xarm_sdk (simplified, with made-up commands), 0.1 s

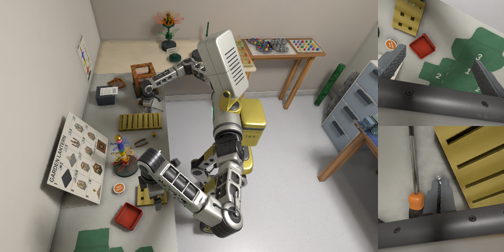R 477 -325 814, -1 0 -100, 8 100 0, 2. L 335 396 1140, 0 0 -100, -33 94 0, 110. Base. Camera 242 752 1925, -2 -65 -76, -100 -3 5
right.set_servo_cartesian([477.5, -324.7, 813.8, 179.8, -0.5, 175.2])
right.set_gripper_position(18)
left.set_servo_cartesian([334.7, 396.2, 1139.9, -179.8, 0.2, -160.6])
left.set_gripper_position(850)
base.move(0.0, 0.0, 0.0)

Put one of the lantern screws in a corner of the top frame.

right.set_servo_cartesian([477.6, -324.7, 813.9, 179.8, -0.5, 177.7])
right.set_gripper_position(1)
